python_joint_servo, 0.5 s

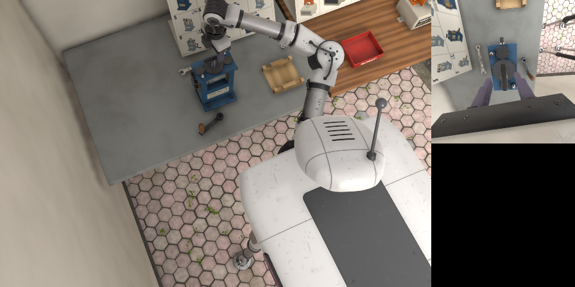R joints 46 106 -74 97 -71 103 -43, 727 49 289, 0 0 -100, -99 -15 0, 48. Torso joints 648. Base. Camera -6 351 1587, 31 -12 -94, -39 -92 -1
arm.servo_j([0.796, 1.856, -1.292, 1.691, -1.247, 1.800, -0.747])
arm.gripper.move(0.048)
torso.move(0.648)
base.move(0.000, 0.000, 0.000)

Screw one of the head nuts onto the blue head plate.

arm.servo_j([0.987, 1.797, -1.406, 1.668, -1.328, 1.716, -1.549])
arm.gripper.move(0.032)
